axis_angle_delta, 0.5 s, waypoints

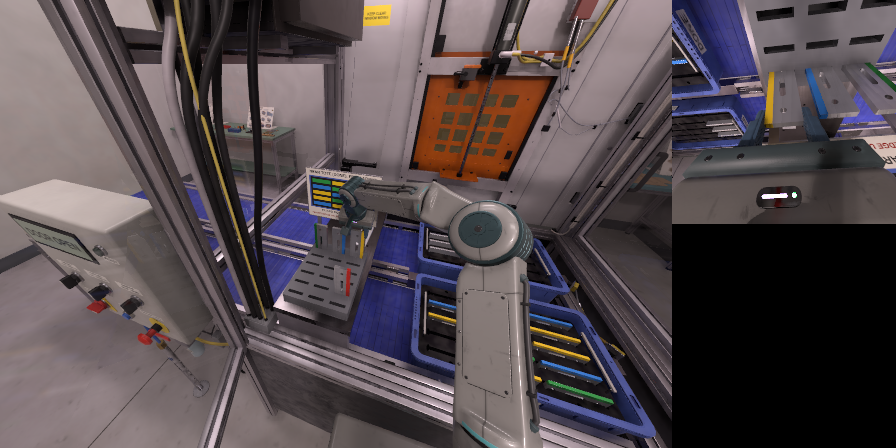R 650 276 1115, 37 -2 -93, 6 100 0, 50. Base. Head 16 35. Camera 9 175 1615, 78 23 -58, 28 -96 0

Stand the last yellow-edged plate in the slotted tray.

position: -2.7 -0.3 4.6; rotation: 0.46 -0.89 0.03 5.3; gripper: 4.0
base: 0.0 0.0 0.0
head: -0.1 0.0
